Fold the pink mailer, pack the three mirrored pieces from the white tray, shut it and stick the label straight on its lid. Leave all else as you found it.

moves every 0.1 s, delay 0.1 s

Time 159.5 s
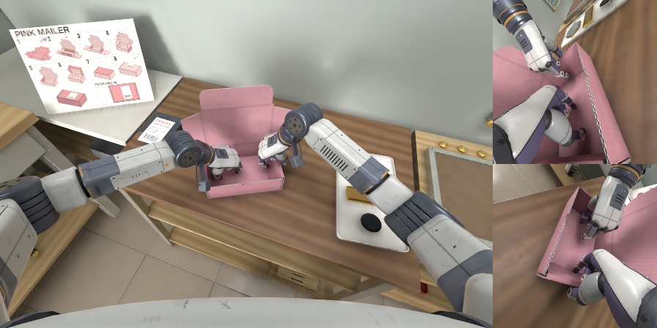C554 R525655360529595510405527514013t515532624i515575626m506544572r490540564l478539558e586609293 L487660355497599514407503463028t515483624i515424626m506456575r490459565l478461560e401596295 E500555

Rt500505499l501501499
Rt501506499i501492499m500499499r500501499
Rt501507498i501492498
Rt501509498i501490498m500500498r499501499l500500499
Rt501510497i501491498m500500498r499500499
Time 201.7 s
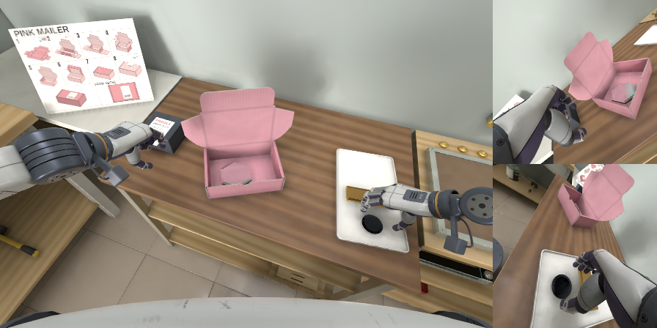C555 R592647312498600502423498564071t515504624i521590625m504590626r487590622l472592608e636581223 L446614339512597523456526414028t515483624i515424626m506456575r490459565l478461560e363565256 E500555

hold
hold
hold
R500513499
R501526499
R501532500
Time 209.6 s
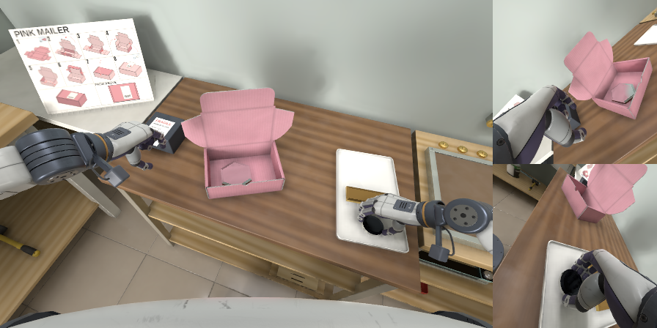C555 R592660312498600502423498564051t515513625i521579625m504578626r488572622l472574609e634586224 L446614339512597523456526414028t515483624i515424626m506456575r490459565l478461560e363565256 E500555

R496479504500501500500
R489464512500502500500
R480460520500504500500e510481522
R474471527500505500500e502502528
R470481531500505500500e488534526
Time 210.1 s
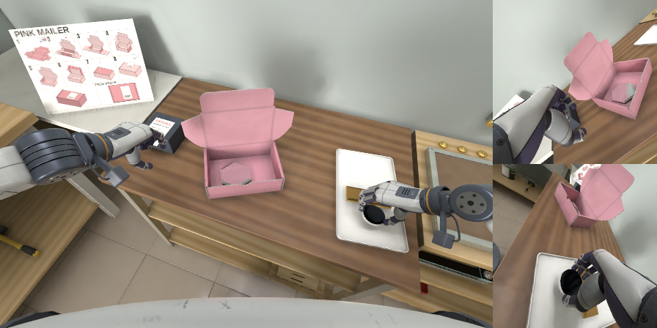C555 R587647317498600502425498566051t515512625i521579625m504578626r488572622l472574609e637579229 L445614339512597523456526414028t515483624i515424626m506456575r490459565l478461560e363565257 E500555

R464484536500506501500e478550531
R460482540500507501500e474546542
R456483541500507500500e470540548
R453485537501507500500e467534548
R449489532501506500500e463531546
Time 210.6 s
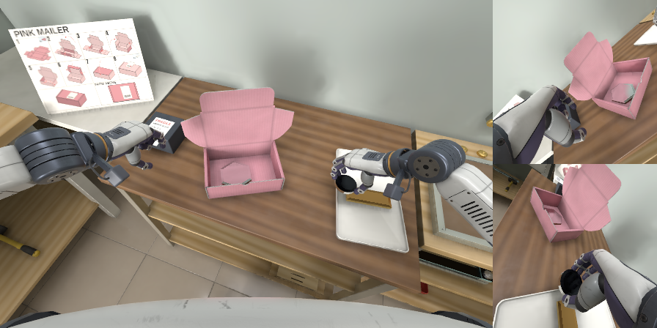C555 R565637337498600501434498575051t515512625i521579625m504578626r488572622l472574609e623603253 L446614339511597523456526414028t515483624i515424626m506456575r490459565l478461560e363565256 E500555

R445494526501505500500
R442498521500505500500
R441500518500504500500
R441500518501504500500
R441501517501504500500
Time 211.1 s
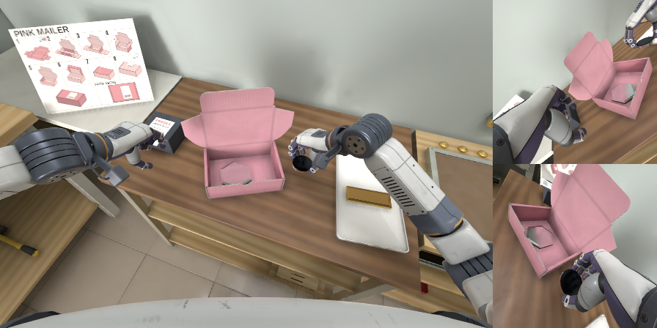C555 R539635349499600501441498581051t515512625i521579625m504578626r488572622l472574609e605614271 L446614339511597523456526414028t515483624i515424626m506456575r490459565l478461560e363565256 E500555

R446509516500504500500
R454517513500503500500
R472514508501502500500
R491506503
hold
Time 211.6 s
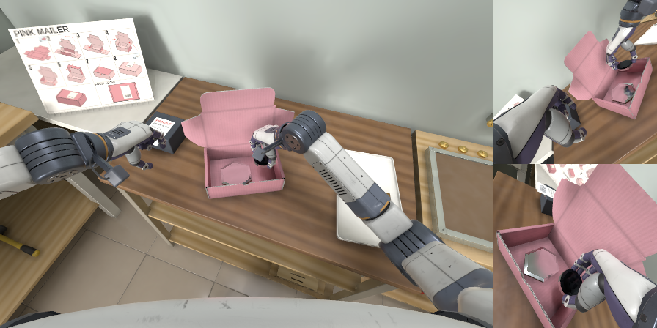C555 R513640357499600502446498584051t515512625i521579625m504578626r488572622l472574609e584619282 L446614339512597523456526414028t515483624i515424626m506456575r490459565l478461560e364565256 E500555

hold
R500500499
hold
hold
hold
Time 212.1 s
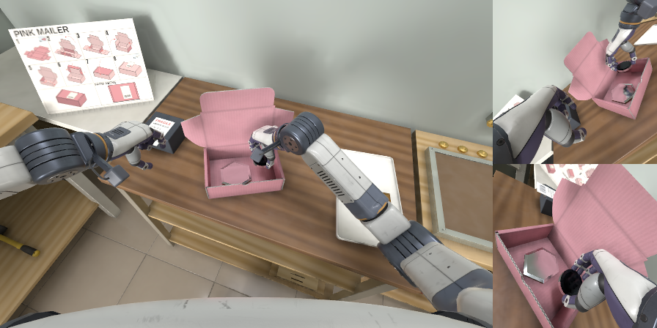C555 R513640357499600502446498584051t515512625i521579625m504578626r488572622l472574609e584619282 L446614339512597523456526414028t515483624i515424626m506456575r490459565l478461560e363565256 E500555

hold
R500516499
R499532499
R499540499
R499537500
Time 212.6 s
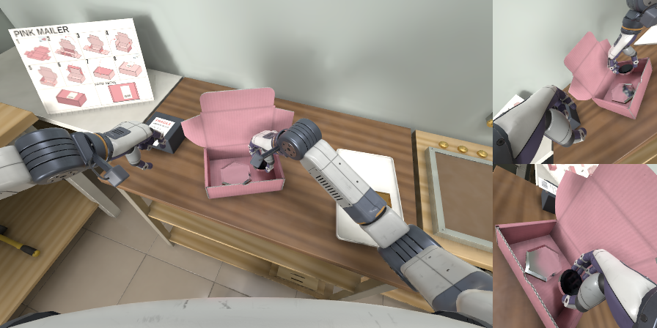C555 R513647357499600502446498584051t515512625i521579625m504578626r488572622l472574609e583621279 L446614339512597523456526414028t515483624i515424626m506456575r490459565l478461560e363565256 E500555

R500528500
R500516500
R500507500
R500504500
R500502500
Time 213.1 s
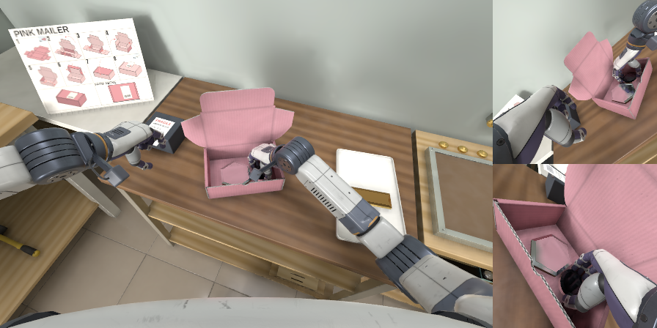C555 R513659357499600502446498584051t515512625i521579625m504578626r488572622l472574609e582623276 L446614339512597523456526414028t515483624i515424626m506456575r490459565l478461560e363565256 E500555

hold
hold
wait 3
R501499501
hold
hold
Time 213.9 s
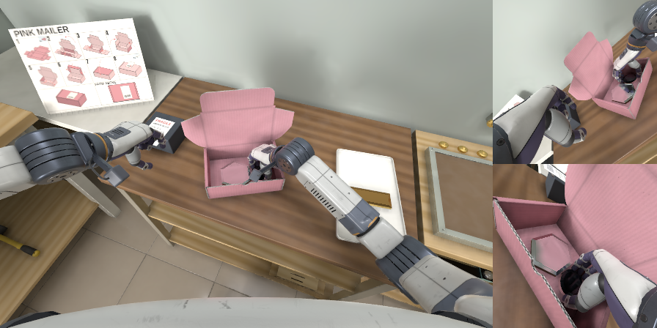C555 R513660357499600502446498584051t515512625i521579625m504578626r488572622l472574609e582623276 L446614339512597523456526414028t515483624i515424626m506456575r490459565l478461560e363565256 E500555

Rt502521497m500491498
hold
Rt501516498i499491499m500493499
Rt500506500i500497500m500498500
Rt499499500i500501500m500501500r500501500l500501500
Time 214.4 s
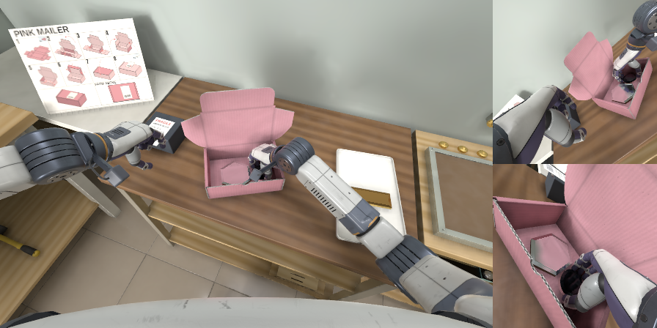C555 R513660357499600502446498584052t516512625i521579625m503578626r488572622l472574609e582623276 L446614339512597523456526414028t515483624i515424626m506456575r490459565l478461560e363565256 E500555

Rt499497500i500503500m500503500r500504500l500504500
Rt500495500i500505500m500505500r500506500l500506500
Rt500490499i500511499m501512499r500515500l500517499
Rt500493500i500508500m501510500r500515500
Rt500497500m500506499r500512500
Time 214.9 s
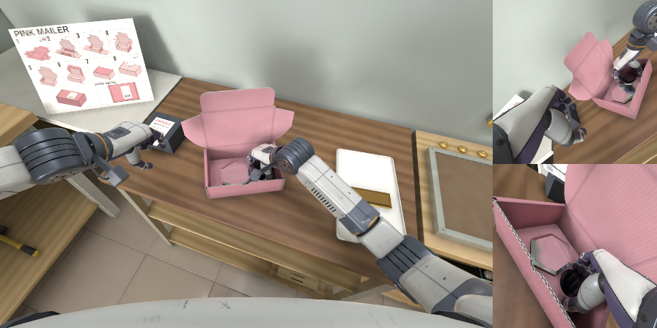C555 R513660357499600502446498584068t515504624i521588625m504587626r487582622l472587610e582623276 L446614339512597523456526414028t515483624i515424626m506456575r490459565l478461560e363565256 E500555

hold
hold
R500499500
R500494500
R500487499
R501474496
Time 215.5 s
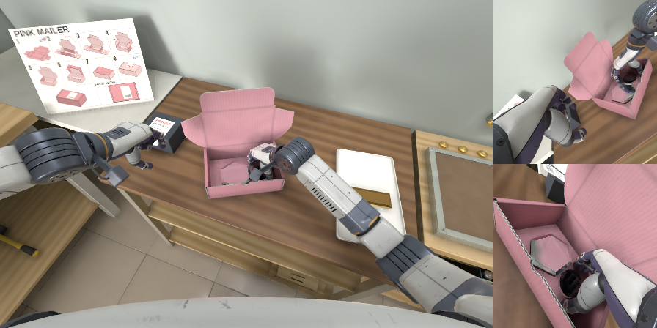C555 R513659357499600502446498584072t515503625i521590625m504590625r487591622l472592608e582623276 L446614339512597523456526414028t515483624i515424626m506456575r490459565l478461560e363565256 E500555

R501462492
R502452487
R507451483499501500500
R529468483499507500500
R552486485499513500500
